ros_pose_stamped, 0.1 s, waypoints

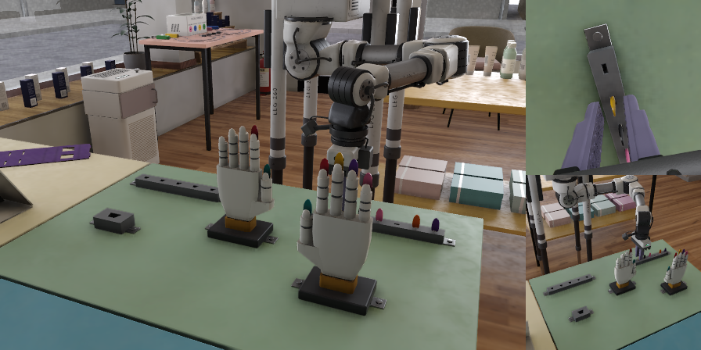R 641 253 47, -1 0 -100, -100 -6 1, 21. Base. Camera 1477 521 459, -82 -44 -38, -47 88 -1
pose: {position: {x: 0.6414, y: 0.2532, z: 0.0466}, orientation: {x: 0.729, y: -0.684, z: -0.003, w: 0.002}}
gripper: {position: 0.0205}
base: {forward: 0.0000, left: 0.0000, turn_left: 0.000}

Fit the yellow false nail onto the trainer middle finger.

pose: {position: {x: 0.6409, y: 0.2526, z: 0.0474}, orientation: {x: 0.729, y: -0.684, z: -0.003, w: 0.002}}
gripper: {position: 0.0000}
base: {forward: 0.0001, left: -0.0001, turn_left: 0.000}
